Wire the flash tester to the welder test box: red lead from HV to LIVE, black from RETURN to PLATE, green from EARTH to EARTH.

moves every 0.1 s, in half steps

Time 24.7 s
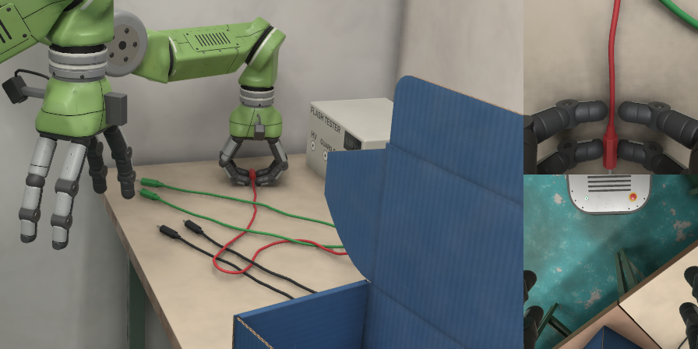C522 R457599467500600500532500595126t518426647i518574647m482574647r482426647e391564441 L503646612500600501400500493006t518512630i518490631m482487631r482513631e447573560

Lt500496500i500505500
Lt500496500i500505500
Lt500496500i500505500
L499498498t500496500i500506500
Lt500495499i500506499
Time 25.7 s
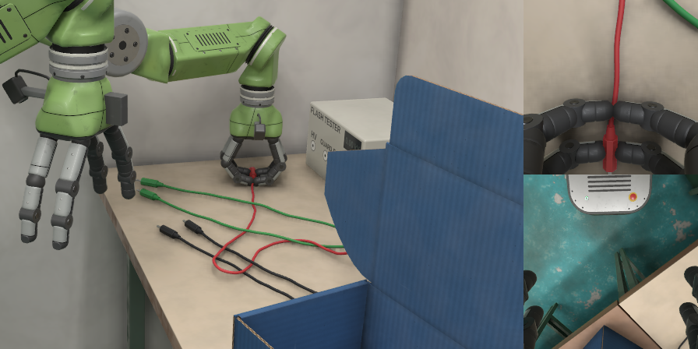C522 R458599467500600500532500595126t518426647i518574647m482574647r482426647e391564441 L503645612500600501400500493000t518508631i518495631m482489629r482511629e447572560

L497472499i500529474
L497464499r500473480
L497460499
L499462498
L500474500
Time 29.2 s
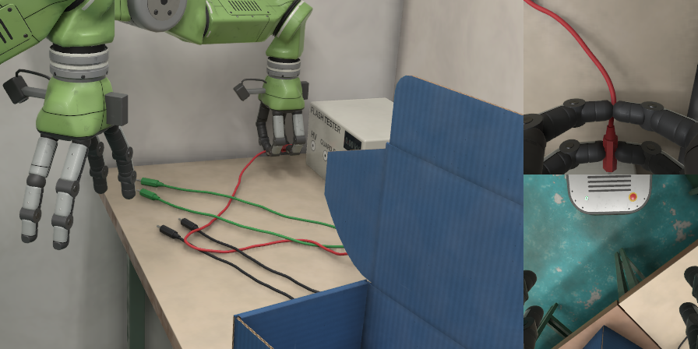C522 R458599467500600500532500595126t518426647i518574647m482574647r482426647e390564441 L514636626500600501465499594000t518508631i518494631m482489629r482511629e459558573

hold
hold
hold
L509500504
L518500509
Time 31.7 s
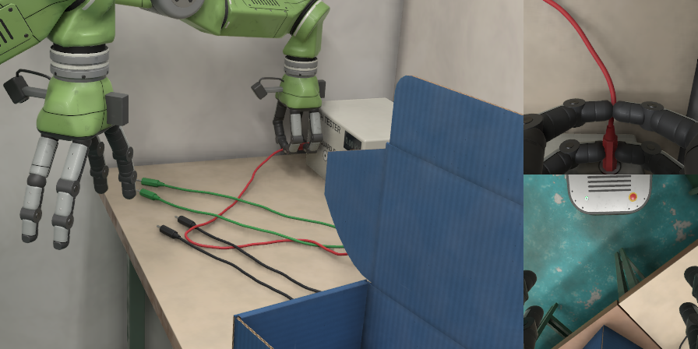C522 R458599467500600500532500595126t518426647i518574647m482574647r482426647e391564441 L522636629500600500465500594000t518508631i518494631m482489629r482511629e467554578

hold
hold
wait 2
L496500497t500483486i500526477m500524483r500476483
L499500498t500493493i500512489m500512492r500488492
Lt500506499i500493498m500497500r500503500
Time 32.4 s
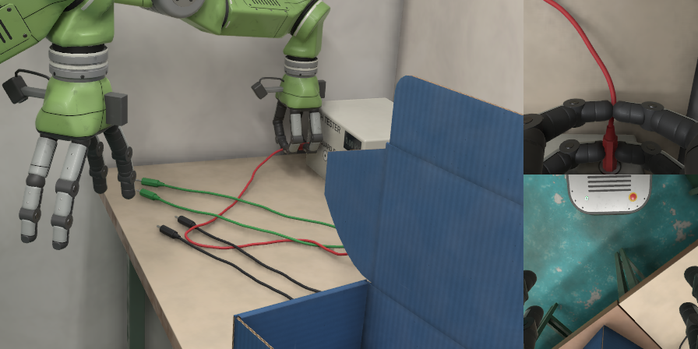C522 R457599467500600500532500595126t518426647i518574647m482574647r482426647e390564440 L522636629500600500465500594000t518508630i518494631m482489629r482511629e467554578

Lt500511501i500486500m500491502r500509502
Lt500513502i500484501m500491502r500509502
Lt500508501m500492502r500509502
Li500496500m500497500r500503500
L496492497t500499500
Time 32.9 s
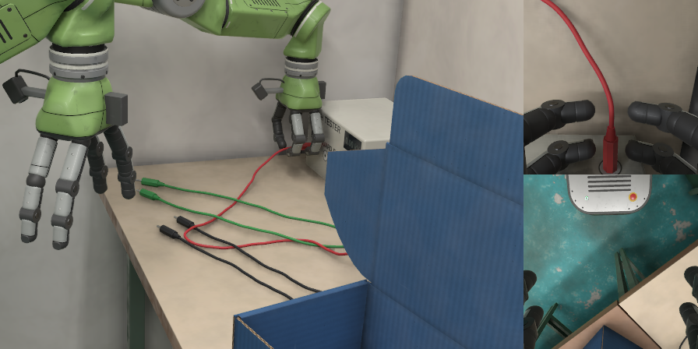C522 R458599467500600500532500595126t518426647i518574647m482574647r482426647e390564441 L522637629500600500465500594025t518521631i518479631m482480631r482521631e467554578

L488478490t500499500i500501500m500501500r500498500
L480462479500498500500
L472462463500486500500r500499500
L471470452500472500500
L469480449498464501500
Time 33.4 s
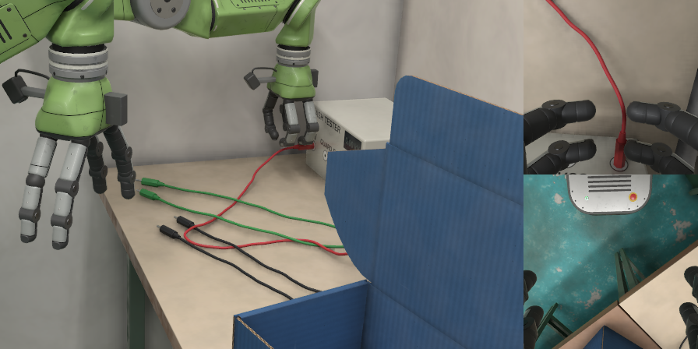C522 R457599467500600500532500595126t518426647i518574647m482574647r482426647e390564440 L518630623500600500456500590023t518520631i518480631m482480631r482519631e460558571

L470482448498462501500
L472486447498462501500
L472488447500462500500
L470490448500460500500
L470490446498460501500
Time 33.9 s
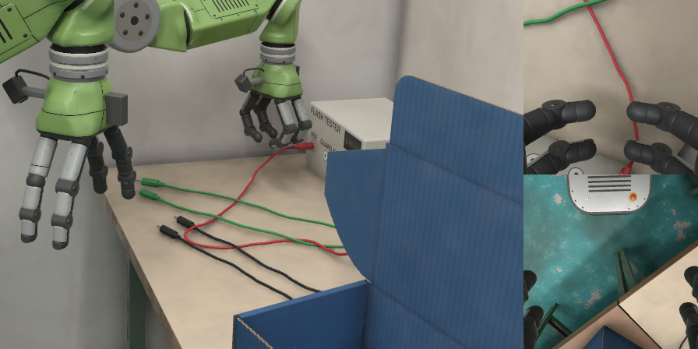C522 R458599467500600500532500595126t518426647i518574647m482574647r482426647e391564441 L511627611501600501431500573023t518520631i518480631m482480631r482519631e450564560

L471490445498462501500
L472490447498462501500
L472492447498462501500
L472494447498462501500
L471494445500462500500
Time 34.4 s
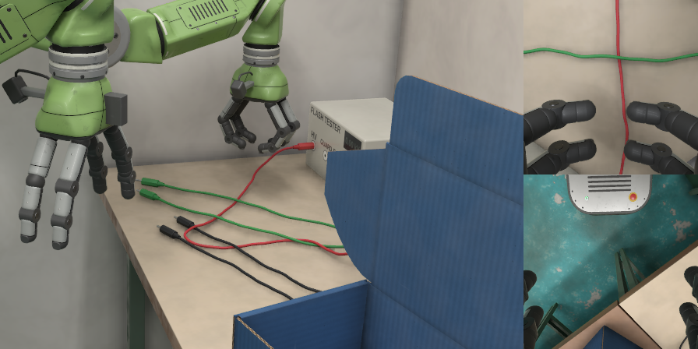C522 R457599467500600500532500595126t518426647i518574647m482574647r482426647e391564441 L504624596500600500409500541023t518520631i518480631m482480631r482519631e441568550

L471494445500460500500
L472496447498462501500
L472498447498462501500
L472500447500462500500
L471502445498462501500
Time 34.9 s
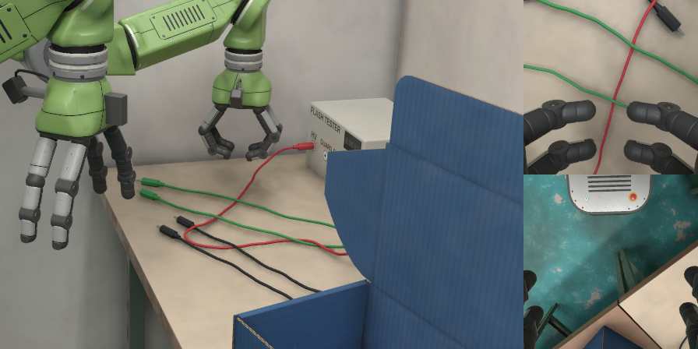C522 R457599467500600500532500595126t518426647i518574647m482574647r482426647e391564441 L497624582500600501400500507023t518520631i518480631m482480631r482519631e432572541

L473506444498462501500
L474508446498462501500
L475512448500462500500
L475514448500462500500
L477518447498462501500
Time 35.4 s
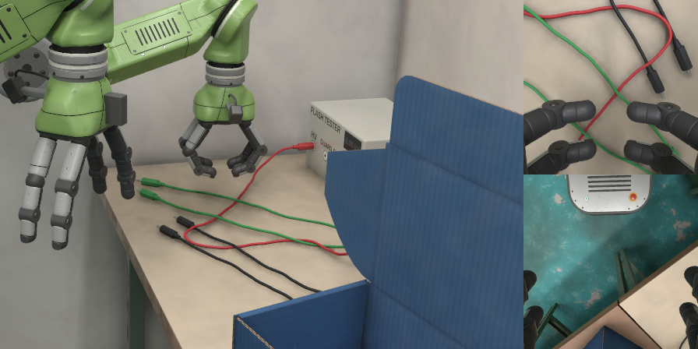C522 R457599467500600500532500595126t518426647i518574647m482574647r482426647e391564441 L491626569500600501403500476023t518520631i518480631m482480631r482519631e422576534

L478522449497460499500
L481526451499460498500
L482530453500462500500
L485532458500468500500
L486530464500474500500
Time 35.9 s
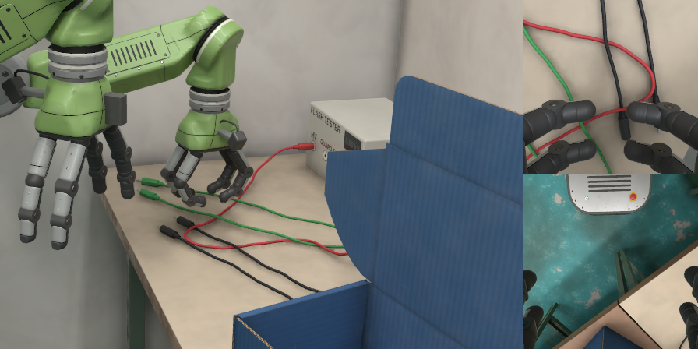C522 R457599467500600500532500595126t518426647i518574647m482574647r482426647e391564441 L486634555500600501418500443023t518520631i518480631m482480631r482519631e413581531

L492518480
L496506493498494501500
hold
L498500501499500498500
hold
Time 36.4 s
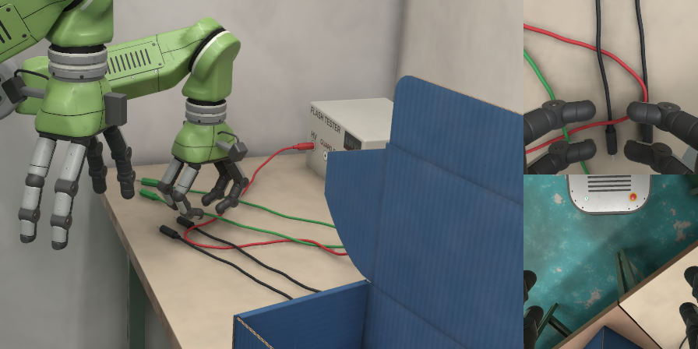C522 R457599467500600500532500595126t518426647i518574647m482574647r482426647e391564441 L485636553500600500422500437023t518520631i518480631m482480631r482519631e412582531

hold
L488502511500496500500
L476506524501492502500t500498499i500504499m500504499r500496499
L467512535501488502500t500499500i500501500m500501500r500499500
L497498499500500500500t500498499i500503499m500503499r500497499
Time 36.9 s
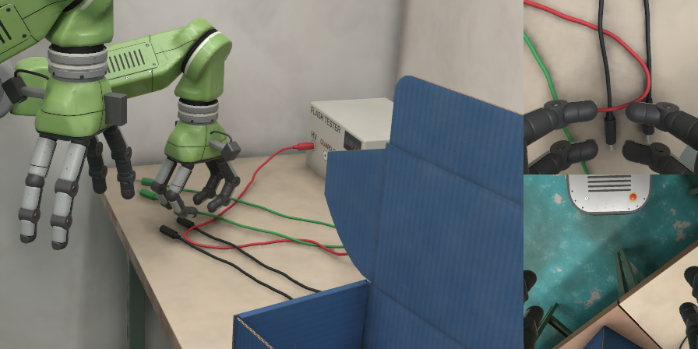C522 R457599467500600500532500595126t518426647i518574647m482574647r482426647e391564441 L481638557500600500426500433020t518518630i518482630m482482630r482517630e410582529

Lt500496498i500506497m500506497r500494497
L510494488t500494497i500508496m500508496r500492496
Lt500495498i500507497
hold
Lt500504503i500494504m500494504r500506504
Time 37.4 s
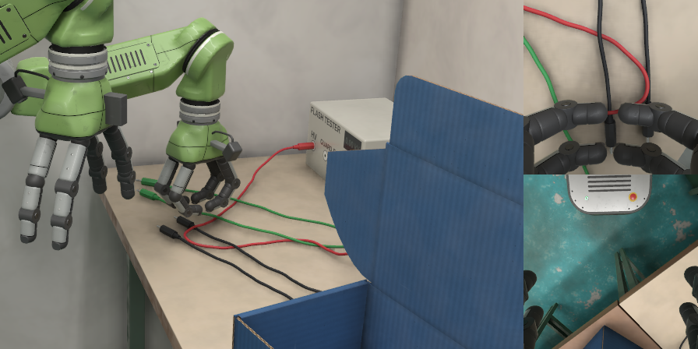C522 R457599467500600500532500595126t518426647i518574647m482574647r482426647e391564441 L483637555500600500424500435006t518513628i518490627m482490627r482510626e411582530

L494502505500498500500t500507503i500491504m500491504r500509504
L486504516500494500500e494508497
Re500498500 L477508525499492498500i500495501r500505501e489512492
L497498499500500500500
L509494486
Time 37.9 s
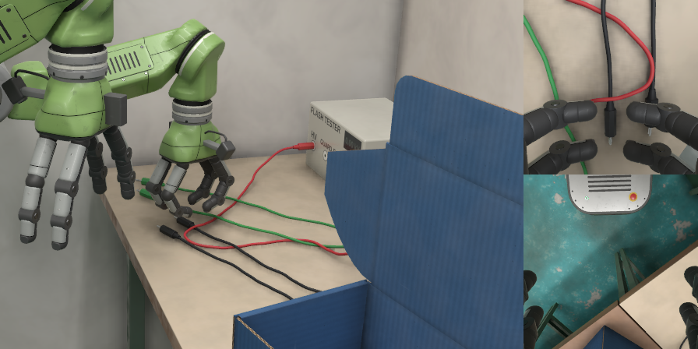C522 R457599467500600500532500595126t518426647i518574647m482574647r482426647e391564441 L480638558500600499426500433022t518520631i518481630m482481631r482519630e410584529

hold
hold
L498500501
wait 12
L496500502
Re500498500 L492502506500498500500e499512498
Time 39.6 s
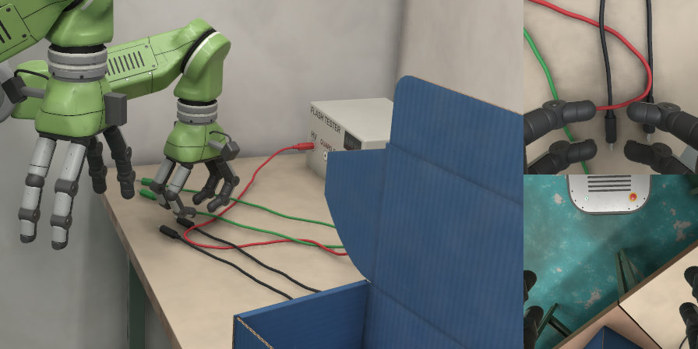C522 R457599467500600500532500595126t518426647i518574647m482574647r482426647e391564441 L481638557500600500425500434023t518520631i518481631m482481631r482519630e410584530

Re500496500 L489506513500496500500e499524498
Re500496500 L486506516500496500500e499532498
L484504517500496500500e501530497
Re500502500 L482504518501494502500e501530497
Re500498500 L482500518501492502500e501528497
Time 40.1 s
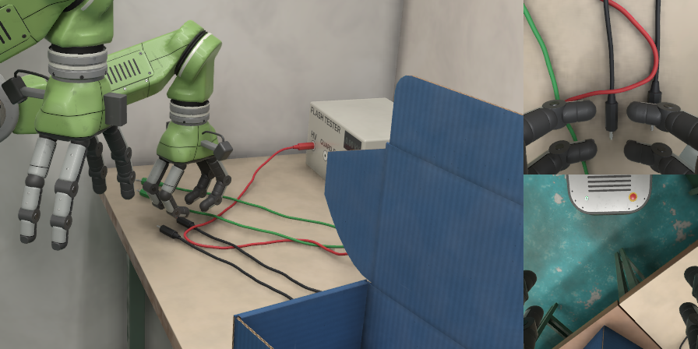C522 R457599467500600500532500595126t518426647i518574647m482574647r482426647e390564441 L478639561500600500428500431023t518520631i518481631m482481631r482519630e410591529

L485496515500494500500e502522499
Re500502500 L488496511500496500500e501518497
L492498506500498500500e502510499
L497498504500498500500e500502500
Le500500500
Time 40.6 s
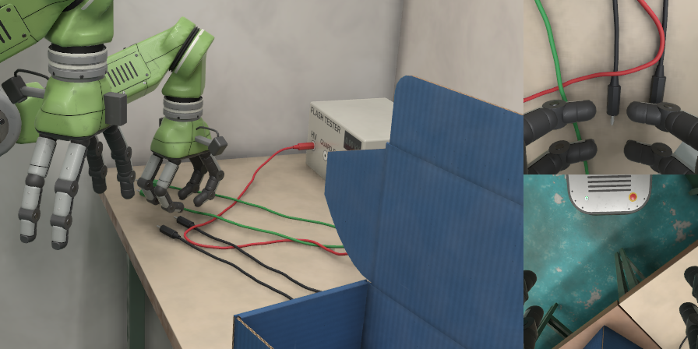C522 R457599467500600500532500595126t518426647i518574647m482574647r482426647e390563441 L476639564500600500431500428023t518520631i518481631m482481631r482519630e410595528

hold
hold
L497512499
L496526500
L496530502502500499500
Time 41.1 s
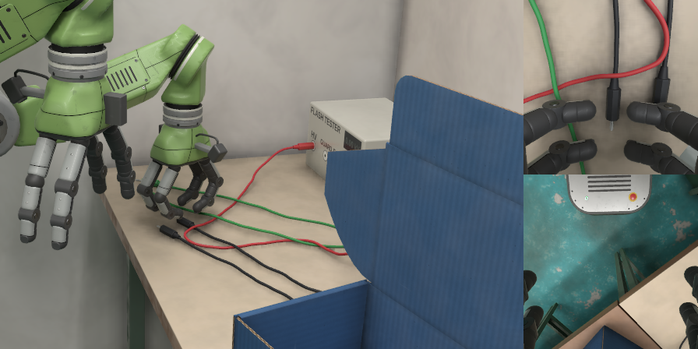C522 R457599467500600500532500595126t518426647i518574647m482574647r482426647e390563441 L475642564499600500431499428023t518520631i518481631m482481631r482519630e410595528

L499524503
L502514504501496497500
L505508504499492498500
L507506505500490500500
L509506504500490500500
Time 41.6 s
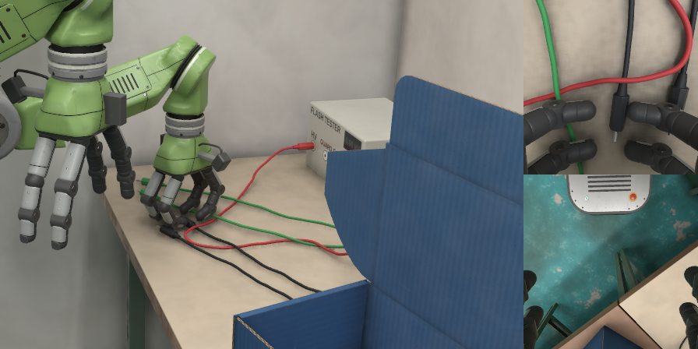C522 R457599467500600500532500595126t518426647i518574647m482574647r482426647e390563441 L477646565500600500435500424023t518520630i518481631m482481631r482519630e410596528

L512502496500500500500
L515500485500510500500
L518498479500514500500
L520498478500514500500
L520500478500516500500
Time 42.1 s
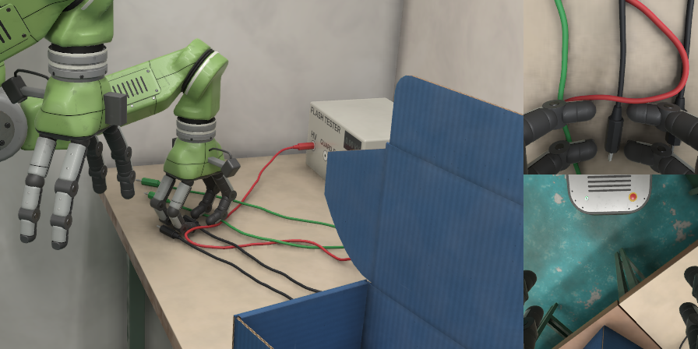C522 R457599467500600500532500595126t518426647i518574647m482574647r482426647e390563441 L482646561500600500428500430023t518520631i518480631m482481631r482519630e412596530

L518502479500518500500
L510502486
L503504494499504498500
Li500501500
hold
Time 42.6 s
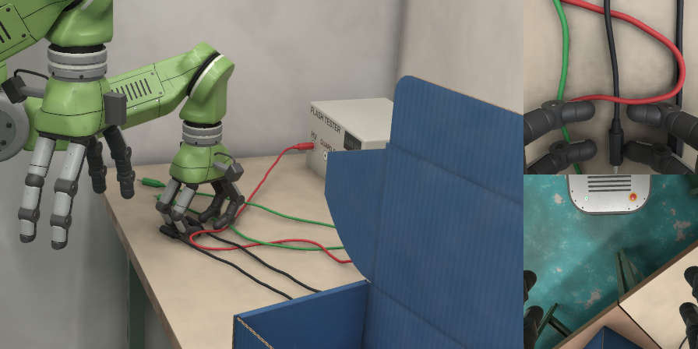C522 R457599467500600500532500595126t518426647i518574647m482574647r482426647e390563441 L484646559501600500424501435023t518519630i518480631m482481631r482519630e413596531

Lm500499500
hold
Li500502500
L498498496
L499496494
L503498492
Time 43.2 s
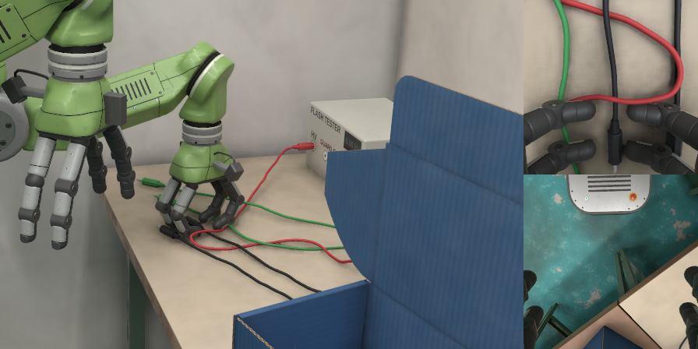C522 R457599467500600500532500595126t518426647i518574647m482574647r482426647e390563441 L484646559501600500424500435023t518520630i518480631m482480630r482519630e413596531

L503504492
hold
L499502498
hold
hold
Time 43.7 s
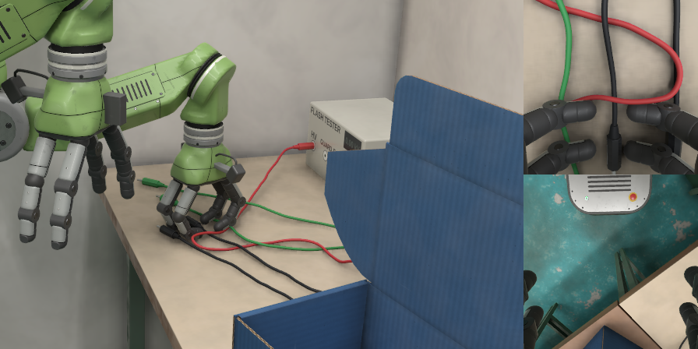C522 R457599467500600500532500595126t518426647i518574647m482574647r482426647e390563441 L484646558501600500424500435023t518519630i518481631m482480630r482519630e413596531

hold
L499500498t500495500i500505500m500505500r500495500
hold
Lm500505500
L497500499t500497500i500506499m500505500r500495500
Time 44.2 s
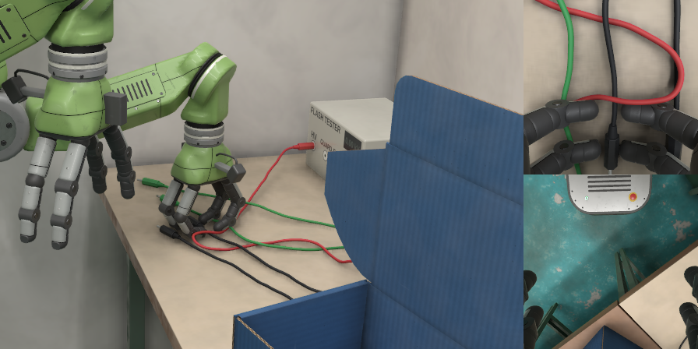C522 R457599467500600500532500595126t518426647i518574647m482574647r482426647e390563441 L485646558501600500424501435016t518515630i518483631m482485630r482515630e413596531

Lt500497500m500505500r500495500
Li500506499m500505500r500495500
Lt500497500i500505500m500500499r500501500
Lt500497500i500505500
Lt500496500i500505500m500500499
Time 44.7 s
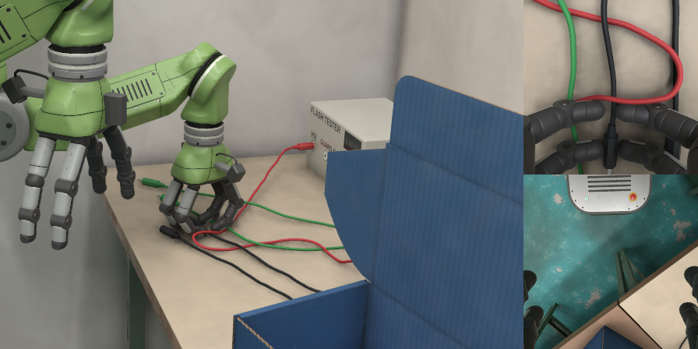C522 R457599467500600500532500595126t518426647i518574647m482574647r482426647e390563441 L485646558501600500424500435007t518511631i518488631m482487630r482514631e413596531

Lt500496500i500506500
Lt500496500i500506499
Lt500496500i500501499
Lt500496500
Lt500496500
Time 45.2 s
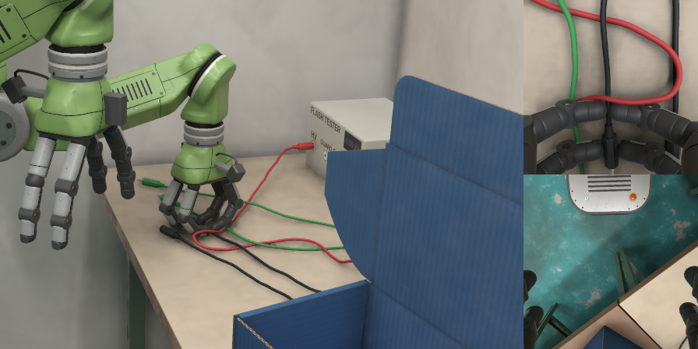C522 R457599467500600500532500595126t518426647i518574647m482574647r482426647e390563441 L485646558501600500424500435001t518505631i518489631m482487630r482514631e413596531

Lt500496499
L497500499t500495499
L500494500t500497497i500507496m500506497r500494497
L500486500t500490491i500519488m500517490r500482489
L500476500t500484485i500529478m500526481r500473481
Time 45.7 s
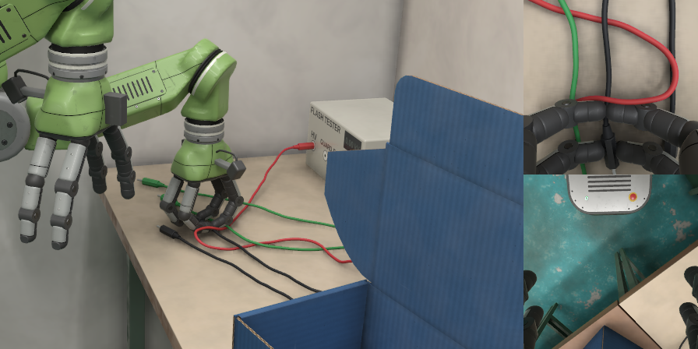C522 R457599467500600500532500595126t518426647i518574647m482574647r482426647e390563441 L485644558501600500424500435000t518503630i518490630m482488629r482511629e413596531

L497468499t500482484i500529476m500527479r500473479
L497462499i500528477r500474480
L497462499i500527478
L500474500i500527478
hold
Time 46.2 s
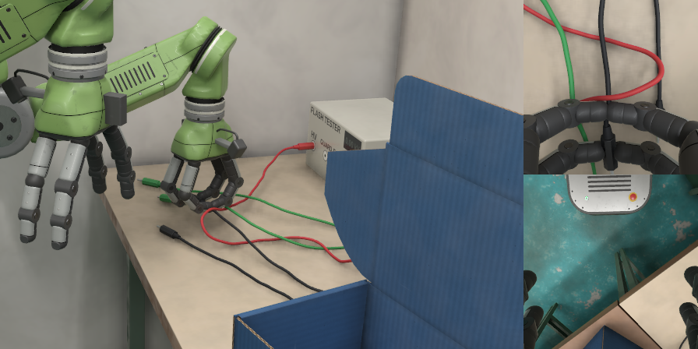C522 R457599467500600500532500595126t518426647i518574647m482574647r482426647e390563441 L485637558500600500424500435000t518502629i518491630m482488629r482510629e415595531

hold
L497500499t500483486
Lm500527480
hold
hold
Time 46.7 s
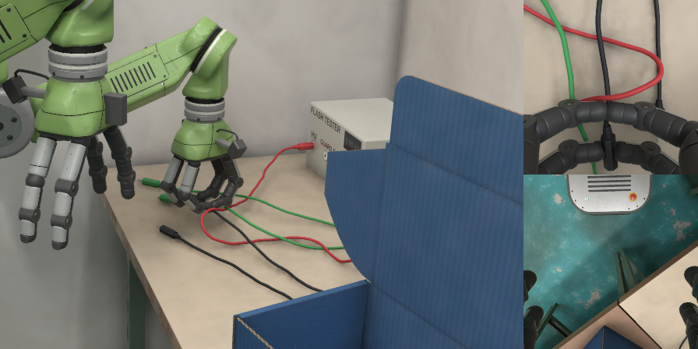C522 R457599467500600500532500595126t518426647i518574647m482574647r482426647e390563441 L484637558500600500424500435000t518502629i518491630m482488629r482510629e415595531

hold
hold
hold
hold
hold
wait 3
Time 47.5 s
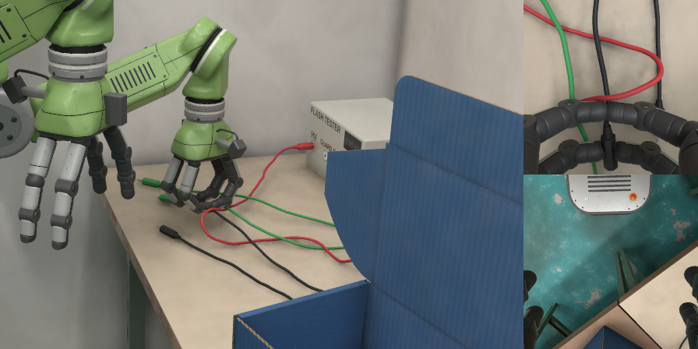C522 R457599467500600500532500595126t518426647i518574647m482574647r482426647e390563441 L484637558500600500424500435000t518502629i518491630m482488629r482510629e415595531

hold
hold
hold
hold
hold
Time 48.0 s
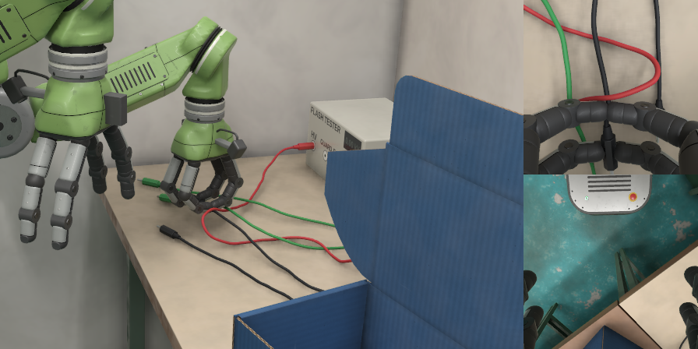C522 R457599467500600500532500595126t518426647i518574647m482574647r482426647e390563441 L484637558500600500424500435000t518502629i518491630m482488629r482510629e415595531

hold
hold
hold
hold
hold
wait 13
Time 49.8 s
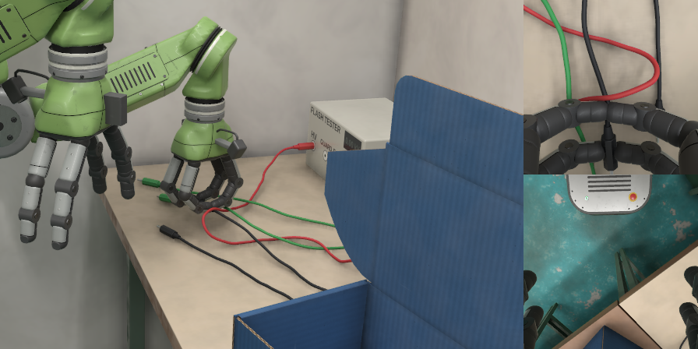C522 R457599467500600500532500595126t518426647i518574647m482574647r482426647e390563441 L484637558500600500424500435000t518502629i518491630m482489629r482511629e415595531

hold
hold
hold
hold
hold
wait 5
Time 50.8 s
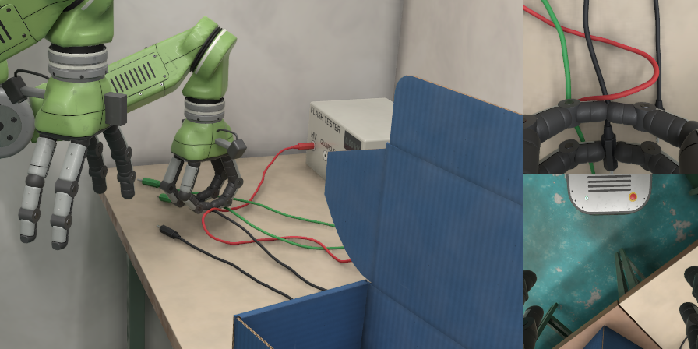C522 R457599467500600500532500595126t518426647i518574647m482574647r482426647e390563441 L484637558500600500424500435000t518502630i518491630m482489629r482511629e415595531

hold
hold
hold
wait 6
Lt501482485
Li500528477
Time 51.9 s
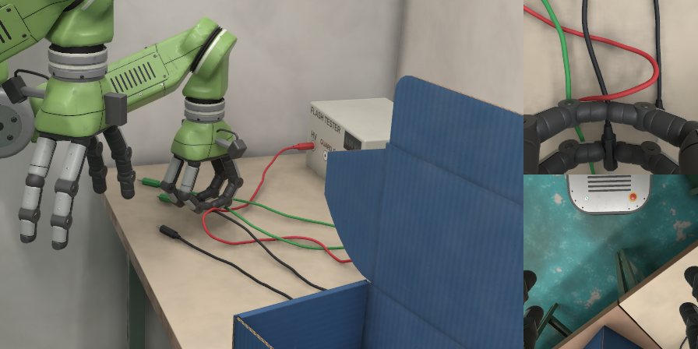C522 R457599467500600500532500595126t518426647i518574647m482574647r482426647e390563441 L484637558500600500424500435000t518502630i518491630m482489629r482510629e415595531

hold
hold
hold
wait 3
L504482503500516500500
L508466507500532500500
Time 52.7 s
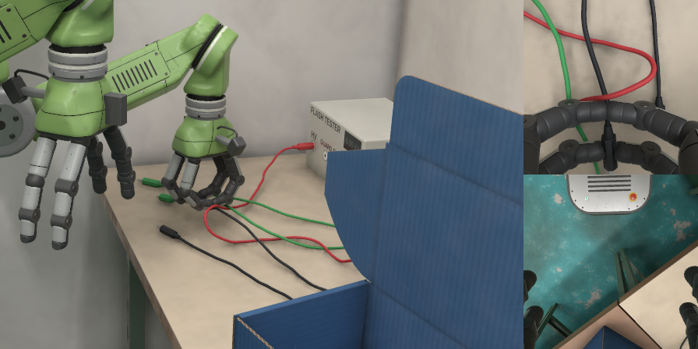C522 R457599467500600500532500595126t518426647i518574647m482574647r482426647e390563441 L485635558500600500419500441000t519502629i518491630m482489629r482510629e415594532

L509460509500540500500
L512460510500540500500
L514460510500540500500
L516462514502540499500
L519466515502540499500
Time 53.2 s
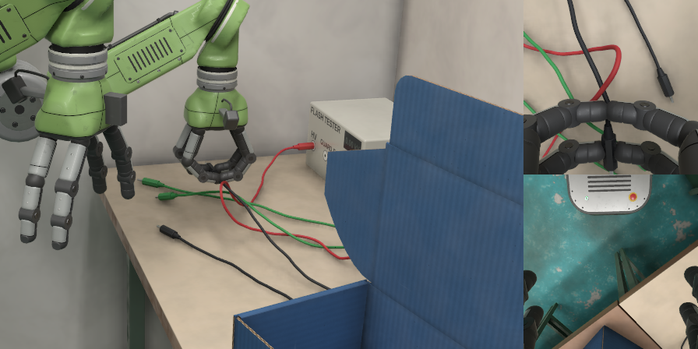C522 R457599467500600500532500595126t518426647i518574647m482574647r482426647e390563441 L489625561501600500404501473000t519502630i518491630m482489629r482510629e421589534

L523470517501540502500
L526474520500540500500
L528480524500540500500
L529484525500540500500
L531488525500540500500
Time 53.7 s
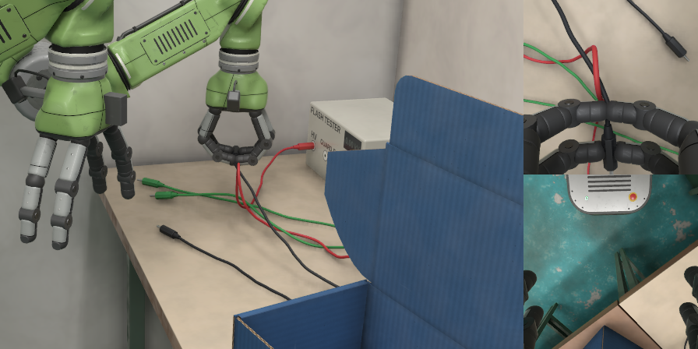C522 R457599467500600500532500595126t518426647i518574647m482574647r482426647e390563441 L497620567500600500400500509000t519502629i518491630m482489629r482510629e429584538

L531494525502540499500
L532498526502540499500
L532500526502540499500
L531502525499540498500
L531506525499540498500
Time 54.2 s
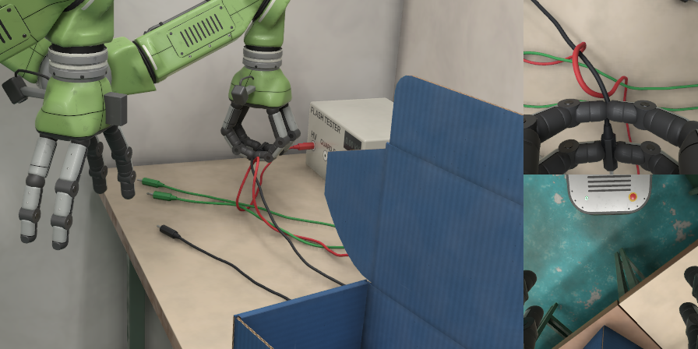C522 R457599467500600500532500595126t518426647i518574647m482574647r482426647e390563441 L505620574500600500410500544000t519503630i518491630m482489629r482510629e438581542

L531510525502540499500
L527516522502540499500
L526520520502540499500
L524522519500540500500
L520526517500540500500
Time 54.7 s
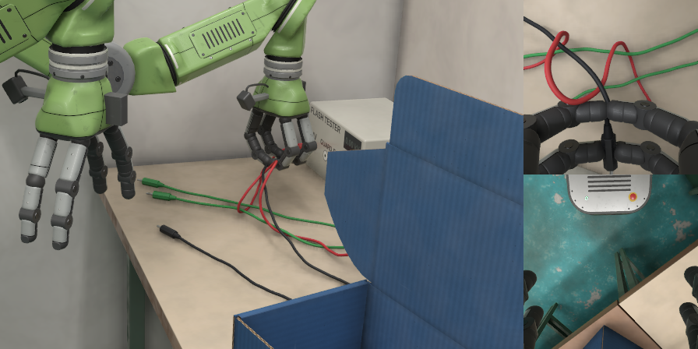C522 R457599467500600500532500595126t518426647i518574647m482574647r482426647e390563441 L513626579499600500432500574000t519503630i518491630m482489629r482510629e446580546

L519530515499538498500
L521530514501538497500
L524526515501540497500
L525524514502540499500
L531520516502540499500r500474481
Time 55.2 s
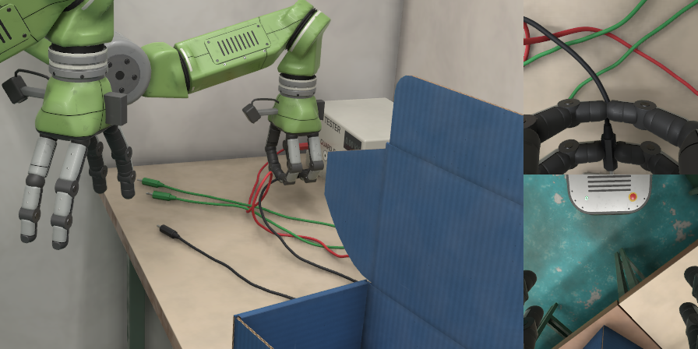C522 R457599467500600500532500595126t518426647i518574647m482574647r482426647e390563440 L520633584500600500462500593000t519503630i518491631m482489629r482510629e451580549

L535516515500536500500
L541512517499522498500
L542508516501508497500
L528502510
hold
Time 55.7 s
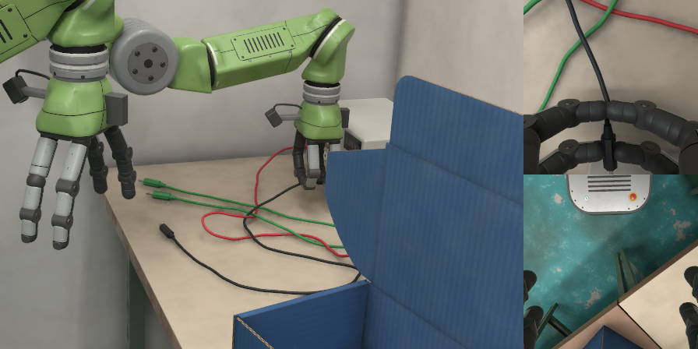C522 R458599467500600500532500595126t518426647i518574647m482574647r482426647e390563440 L529636587500600500476500597000t519503630i518491631m482488629r482510629e460576553

Le501474502
Le501474502
hold
hold
hold
